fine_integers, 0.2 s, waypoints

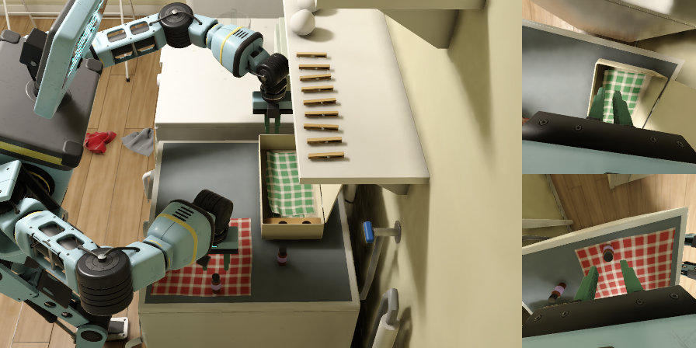R 476 -247 97, 0 0 -100, -100 1 0, 40. L 628 204 128, 1 0 -100, 100 -1 1, 15. Base. Camera 539 -1135 1359, 3 68 -73, 100 -3 2
47631,-24678,9662,-22116,22302,-24,4022,62838,20353,12752,22237,22057,153,1524,0,0,0

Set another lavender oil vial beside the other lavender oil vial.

47361,-25813,7762,-22143,22209,-46,4022,62898,20336,12780,22240,22058,156,1524,-86,20,8
